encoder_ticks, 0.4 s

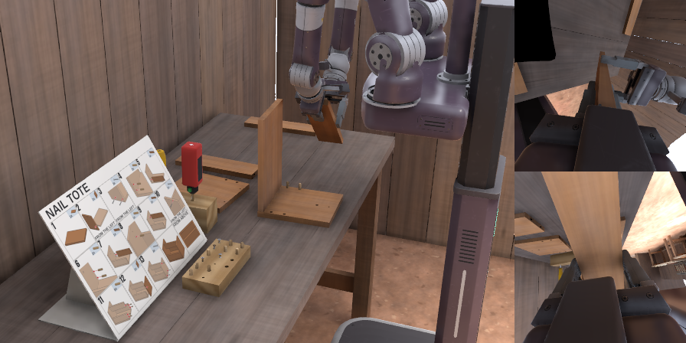R joints 21 16 74 85 64 47 7, 302 -124 936, -1 71 -70, -100 0 1, 75. L joints -24 17 59 100 110 43 -83, 303 -78 975, 0 -71 -71, 1 -71 71, 20. Torso joints 820. Base. Camera -204 1730 1663, 33 -85 -42, -93 -36 0
2287,2233,2886,3019,2780,2585,2122,75,1774,2239,2717,3183,3295,2539,1101,20,820,0,0,2048

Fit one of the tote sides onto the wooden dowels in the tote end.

2312,2223,2863,3035,2737,2599,2143,94,1771,2238,2720,3181,3303,2539,1098,0,820,0,0,2048
